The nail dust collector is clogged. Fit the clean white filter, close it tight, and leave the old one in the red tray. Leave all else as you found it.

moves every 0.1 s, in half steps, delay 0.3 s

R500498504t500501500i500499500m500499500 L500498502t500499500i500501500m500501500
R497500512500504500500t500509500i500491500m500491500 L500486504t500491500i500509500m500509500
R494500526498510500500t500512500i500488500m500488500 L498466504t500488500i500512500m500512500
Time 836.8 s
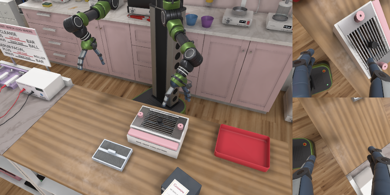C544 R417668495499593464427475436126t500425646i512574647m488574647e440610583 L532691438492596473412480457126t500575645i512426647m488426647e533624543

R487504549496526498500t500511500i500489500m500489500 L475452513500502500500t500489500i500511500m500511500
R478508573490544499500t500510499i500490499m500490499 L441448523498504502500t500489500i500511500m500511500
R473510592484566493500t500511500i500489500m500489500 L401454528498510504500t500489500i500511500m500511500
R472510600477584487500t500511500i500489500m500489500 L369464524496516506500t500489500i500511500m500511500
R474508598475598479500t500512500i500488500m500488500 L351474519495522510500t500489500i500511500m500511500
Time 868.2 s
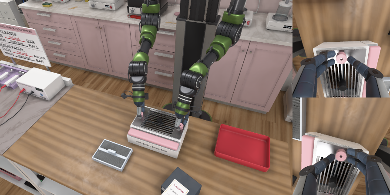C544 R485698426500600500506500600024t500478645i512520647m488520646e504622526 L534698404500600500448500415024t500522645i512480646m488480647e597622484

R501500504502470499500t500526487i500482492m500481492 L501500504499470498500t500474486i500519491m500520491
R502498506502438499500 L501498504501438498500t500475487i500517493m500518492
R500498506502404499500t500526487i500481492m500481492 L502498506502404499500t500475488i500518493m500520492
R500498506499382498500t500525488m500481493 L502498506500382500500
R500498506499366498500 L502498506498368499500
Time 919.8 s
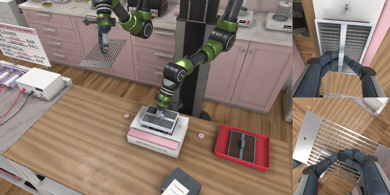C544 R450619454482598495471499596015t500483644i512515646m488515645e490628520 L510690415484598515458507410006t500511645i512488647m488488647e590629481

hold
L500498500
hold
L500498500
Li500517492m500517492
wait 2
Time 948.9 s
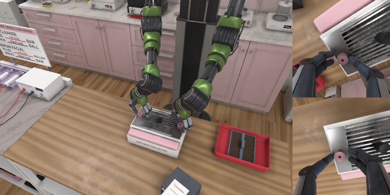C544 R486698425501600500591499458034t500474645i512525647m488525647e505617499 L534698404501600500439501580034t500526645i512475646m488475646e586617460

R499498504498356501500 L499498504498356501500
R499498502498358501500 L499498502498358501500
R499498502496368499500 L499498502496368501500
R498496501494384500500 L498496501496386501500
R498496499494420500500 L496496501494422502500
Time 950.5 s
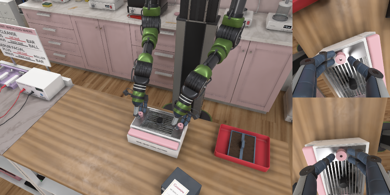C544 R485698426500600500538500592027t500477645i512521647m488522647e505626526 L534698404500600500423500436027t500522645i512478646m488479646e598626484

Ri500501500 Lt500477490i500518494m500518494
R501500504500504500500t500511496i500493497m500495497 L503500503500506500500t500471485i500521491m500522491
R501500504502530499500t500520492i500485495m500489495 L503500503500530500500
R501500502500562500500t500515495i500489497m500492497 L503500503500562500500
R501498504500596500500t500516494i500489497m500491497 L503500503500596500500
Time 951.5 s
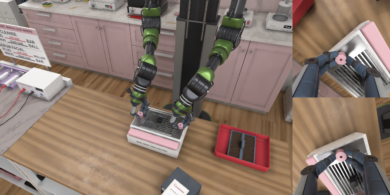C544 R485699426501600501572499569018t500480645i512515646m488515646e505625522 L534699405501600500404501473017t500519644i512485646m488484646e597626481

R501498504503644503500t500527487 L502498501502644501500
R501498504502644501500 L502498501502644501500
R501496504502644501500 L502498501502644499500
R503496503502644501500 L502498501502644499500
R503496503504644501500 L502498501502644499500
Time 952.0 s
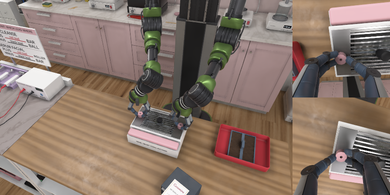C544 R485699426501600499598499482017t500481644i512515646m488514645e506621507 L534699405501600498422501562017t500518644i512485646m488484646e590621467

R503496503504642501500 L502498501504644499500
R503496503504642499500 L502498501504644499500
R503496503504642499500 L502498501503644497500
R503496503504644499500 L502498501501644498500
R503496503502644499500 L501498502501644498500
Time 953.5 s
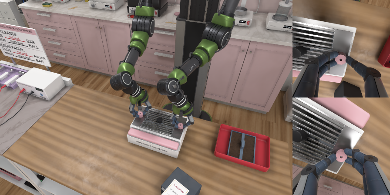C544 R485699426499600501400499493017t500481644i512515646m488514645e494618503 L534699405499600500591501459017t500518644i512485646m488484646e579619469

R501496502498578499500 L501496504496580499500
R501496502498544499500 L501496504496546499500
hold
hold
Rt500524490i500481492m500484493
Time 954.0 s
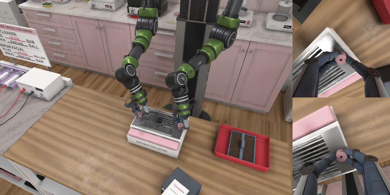C544 R485699426500600501428499569017t500481644i512516646m488515646e499624518 L534699404500600500531501405017t500518644i512485646m488484646e590624480

Rt500526487i500479490m500482491
Rt500520491i500484493m500486494 Lt500479491i500515494m500516493
Rt500507497i500494498m500495498 Lt500493497i500505498m500506498
R501496502500496500500t500499500i500501500m500501500 L501496504500496500500t500501500i500499500m500499500
R501496502500470500500t500498500i500502500m500502500 L501496504500470500500t500502500i500498500m500498500
R501494502500436500500t500497500i500503500m500503500 L501496502501436502500t500502500i500497500m500497500
R501496502500402500500t500497500i500504500m500504500 L501496502501402502500t500503500i500496500m500496500
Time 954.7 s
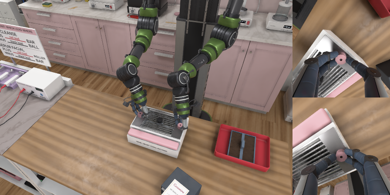C544 R485699426500600500433500575017t500481644i512516646m488515646e500625520 L534699404500600499523499403017t500519644i512485646m488484646e591625481

R501496502500378500500t500495500i500506500m500507500 L501496502500378500500t500504500i500493500m500494500
R501498502499364498500t500496501 L500496500500366500500t500505500m500494500
R502496501501358498500t500499501m500505501 L500496500501360498500t500502501i500495501
R502496501501356498500 L502496499501356498500
R505496503501356498500t500501500i500501500 L502496499501356498500
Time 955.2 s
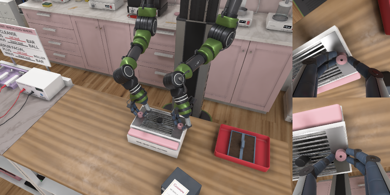C544 R485698426499600500408499540028t500476645i512521646m488520646e497622512 L534698405499600500562501421028t500524645i512480646m488479646e586623476

R505496503502356499500 L504494501502356499500t500499500
R506496505504356499500 L504494501502356499500
R505494503504356499500 L504496501502356499500
R505494503504356499500 L504496501504356499500
R503496503502356499500 L504496501504354499500
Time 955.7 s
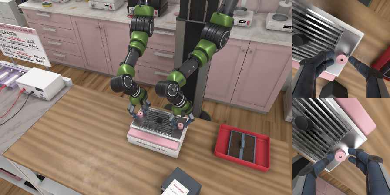C544 R485699426499600499415499447033t500474645i512524646m488525647e494614496 L533698405499600499600501505034t500526646i512475647m488475646e575615463

R504496505502356501500 L503496503502354501500
R504498505501356502500 L504496505502354501500
R504498505501356502500 L504496505502356501500
R502496506501356502500 L503496503502356501500
R501498504501356502500 L503498503502356501500
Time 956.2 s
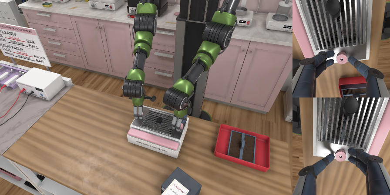C544 R485698425501600499496499400033t500474645i512525646m488525647e498610488 L534698404500600499551501586034t500526646i512475647m488475646e575611454

R499498504501356502500 L501498502501354502500
R501498504501356502500 L501498504501354502500
R499498504499356502500 L501498504501354502500
R499498504499354502500 L501498504501356502500
R499498504499354502500 L501498504499356502500
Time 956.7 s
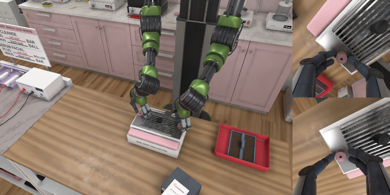C544 R486698425501600500580499440033t500474645i512525646m488525647e504617498 L534698404501600499458501591034t500526646i512475647m488475646e585617460

R499498504498356501500 L501498502499356502500
R499498504496356501500 L499498502497356503500
R499498502496358499500 L499498502497358503500
R500498500496368499500 L497496503497368503500
R498496499494386500500 L496496501495384504500
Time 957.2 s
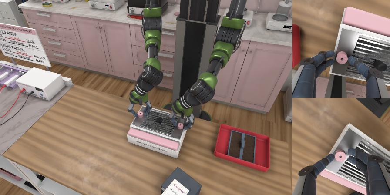C544 R486698426501600502597499524033t500474645i512525646m488525647e506624515 L534698405501600501403501525034t500526646i512475647m488475646e594624474

R497496497494422500500 L496496499495420504500
hold
L500498500498482501500
hold
hold
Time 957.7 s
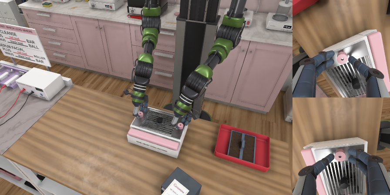C544 R485698426500600501538499593033t500474645i512525646m488525647e505626526 L534698405500600501423500436034t500526646i512475647m488475646e599626484

R501498504500498500500 L501498502
hold
hold
hold
R502502499t500504500i500497500m500495500 L501502502t500496500i500504500m500503501
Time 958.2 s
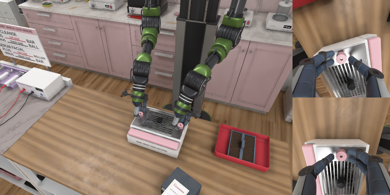C544 R485698426500600500531500595033t500474645i512525646m488525647e505626526 L534698405500600500428500430034t500526646i512475647m488475646e599626485

R502504499t500511500i500489500m500489500 L501504502t500489500i500511500m500511501
Rt500507498i500495499m500494498 Lt500493498i500506499m500505499
R501502502t500499500i500498500m500497500 Lt500499500i500502500m500503500
Rt500503499i500498499m500497499 Lt500497499i500502499m500503499
Rt500515495i500489497m500488497 Lt500486495i500511497m500512497
Rt500526489i500481493m500480492 Lt500475489i500519493m500519493
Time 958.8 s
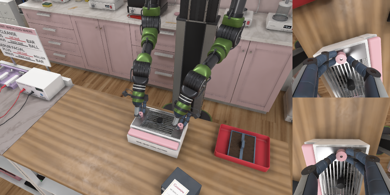C544 R485698426500600500530500595023t500479646i512519646m488519647e505626526 L534698405500600500428500430023t500521646i512481647m488480647e598626485

R501500504500506500500t500529485i500479491m500478490 L501500504500504500500t500470485i500522491m500522490
R501498504500532500500t500528486i500480492 L501500504499530498500i500520491
R501498504500562500500 L503498503499562498500t500472486
R501498504500596500500 L503498503500596500500m500521491
R501498504500618500500 L503498503500620500500
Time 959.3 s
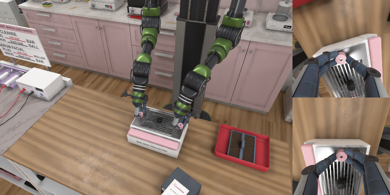C544 R485699425500600500530500595017t500481644i512516645m488515646e505626526 L534699404500600500428500431017t500519645i512484646m488484646e599626485

R501498504501634502500 L503498503501634502500
R501498504499640502500 L502498501501642502500
R501498504499642504500 L502498501501644504500
R501498504501644504500 L502498501501644504500
R503498503503644503500 L502498501502644501500
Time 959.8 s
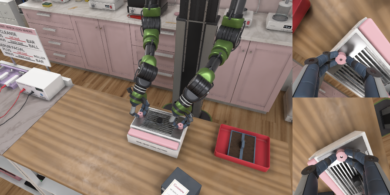C544 R485699425502600501578498562017t500481644i512516645m488515646e505625521 L534699405502600500402502482017t500519644i512485646m488485646e597625479

R503498503502644501500 L502498501502644501500
R503498503502642501500 L502498501502644499500
R503496503502642501500 L501496502502644499500
R503496503502642501500 L500496500504644499500
R502496501504642501500 L500496500504644499500
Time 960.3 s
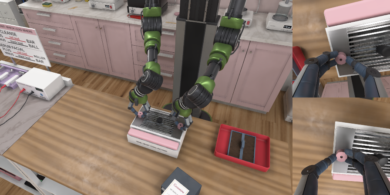C544 R485699426501600499596499472017t500481644i512516645m488515646e505620504 L534699405501600499429502571017t500518644i512485646m488485646e589620465

R504496501504642499500 L500496500504644499500
R504496501504642499500 L500496500502642499500
R504496501502642499500 L500496500501642498500
R504496501502642499500 L501496502501644498500
R502496499502642499500 L500496500501644498500
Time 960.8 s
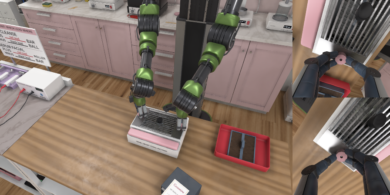C544 R485699426500600499541499409017t500481644i512516645m488515646e501611490 L534699405500600499508501600017t500518644i512485646m488484646e578612454

R502496499501642498500 L501496502499644498500
R502496499499644498500 L501496502499644498500
R502496499499644498500 L499496502499644498500
R502496499499644498500 L499496502499644498500
R502496499499642498500 L499496502499644498500
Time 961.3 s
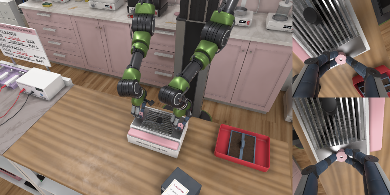C544 R485699426499600500450499413017t500482644i512516645m488515646e495611490 L534699405499600500586501551017t500518644i512485646m488484646e573612458

R500496500499642498500 L499496502498644499500
R500496500498642499500 L501496502498642499500
R500496500497632497500 L501496502498634499500
R500496500497614497500 L501496504496616499500
R500496500497580497500 L501496504496582499500
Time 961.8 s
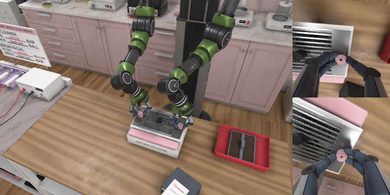C544 R485699426499600501400499500017t500482644i512516646m488515646e495619505 L534699404499600501587501450017t500518644i512485646m488484646e580619470

hold
hold
hold
hold
hold
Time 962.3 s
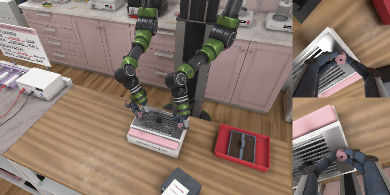C544 R486699426501600501423500564017t500482644i512516646m488515646e499624517 L534699404500600500535500406017t500518644i512485646m488484646e589624479

Rt500521491i500484494m500485494 Lt500479491i500515494m500516494
R499496502500496500500t500507497i500494498m500495498 L499496504500496500500t500493497i500505498m500506498
R499494502500470500500t500499500i500501500m500501500 L499496504500470500500t500501500i500499500m500499500
R499494502500438500500t500498500i500502500m500502500 L501494502500438500500t500502500i500498500m500498500
R501494502500404500500t500498500i500503500m500503500 L501494502500404500500t500502500i500496500m500497500
R501494502500382500500t500497500i500504500m500504500 L501494502500380500500t500503500i500495500m500496500
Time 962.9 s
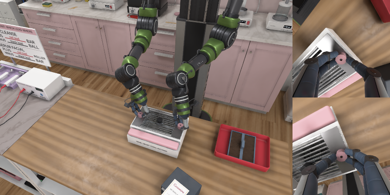C544 R485699426500600500424500565019t500480644i512517646m488516646e499624518 L534699405500600500533500406019t500520645i512484646m488484646e590624480

R502496501500368500500t500496500i500506500m500506500 L500494500499368498500t500504500i500493500m500494500
R502496501499362498500t500495500m500506500 L500496500499362498500t500505500m500494500
R502496501501360498500t500497501 L502496499501360498500t500502500
R502496501502360499500t500499501i500502501m500503501 L502496501501358498500i500498500
R505496503502360499500 L504494501502358499500
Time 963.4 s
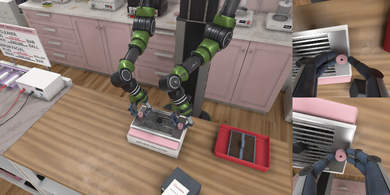C544 R485698426499600500400499503029t500475645i512522646m488521646e495620507 L534698405499600500586501448030t500525645i512478646m488478646e582621473

R505496503502358499500t500501500 L504494501502358499500i500499500
R506496505502358499500 L504494501502358499500
R503496503502358501500 L504496501502358499500i500500501
R503496503502360501500 L503496503502358499500
R503496503502360501500 L505498503502358499500
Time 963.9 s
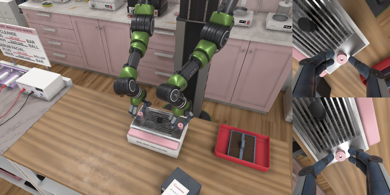C544 R485698425500600499440499420035t500473646i512525647m488525647e494612492 L533698405499600499592501540034t500527645i512475646m488475646e573613460

R503496503502360501500 L503498503502358499500
R503496503501358502500 L503498503502358501500
R504498505501358502500 L503496503502358501500
R502498506501358502500 L503496503501358502500
R500498506501358502500 L501496504501358502500
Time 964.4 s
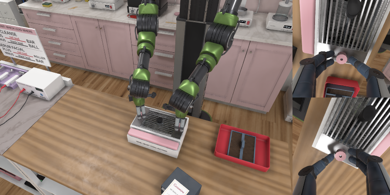C544 R485698425501600499521499402034t500474645i512525647m488525647e500611489 L534698404500600499529501596034t500527645i512475647m488475646e577611454

R499498504501360502500 L501498504501358502500
R499498504499360502500 L501498504501358502500
R499498504499360502500 L501498504501358502500
R499498504499358502500 L499498504499358502500
R499498504498358501500 L499498504499358502500
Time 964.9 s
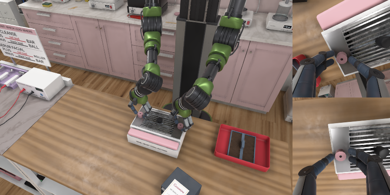C544 R486698425501600500595499470034t500474645i512525647m488525647e505619502 L534698404501600499431501572034t500527645i512475647m488475646e587619463

R499498502498358501500 L499498504497358503500
R499498502496362501500 L499498502497360503500
R498498501496372499500 L499496502496370501500
R498496501494388500500 L498496501496388501500
R497496497494422500500 L498496499496422501500
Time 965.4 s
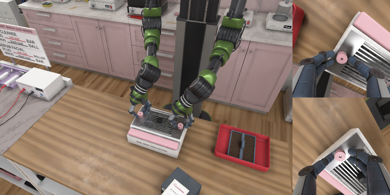C544 R486698426501600502579498561034t500474645i512525647m488525647e506625519 L534698405501600501401502484034t500527645i512475647m488475646e596625477

hold
L498498501
L501500502498494501500
hold
hold
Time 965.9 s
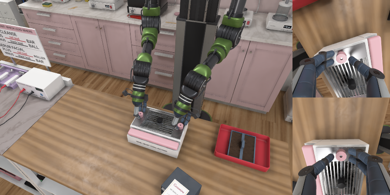C544 R485698426500600500531500595034t500474645i512525647m488525647e505626526 L534698405500600501427501431034t500527645i512475647m488475646e598626484

R503502503t500504500i500495500m500495500 L501500502t500497501i500505500m500504501
R503504503t500511500i500489500m500489500 L501504502498500501500t500489501i500511500m500511501
Rt500507498i500494498m500494498 Lt500494500i500501499m500504500
R501502504t500501500i500497500m500497500 Lt500492497i500507498m500507498
Rt500505498i500496499m500496499 Lt500483493i500514495m500513495
